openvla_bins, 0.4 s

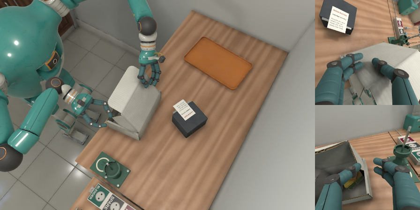R -207 59 1005, 80 57 21, -53 82 -21, 28, tips 0 -23 146, 12 21 147, -12 22 147. L -35 -93 1055, 2 89 45, -68 34 -65, 19, tips 0 19 146, 12 -18 147, -12 -17 147. Base. Camera 1904, -1 -43 -90

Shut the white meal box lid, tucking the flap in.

119 125 88 195 155 170 144 128 119 128 128 137 128 128 136 128 128 128 128 128 128 128 39 128 128 128 128 128 128 128 128 128 128 128 128
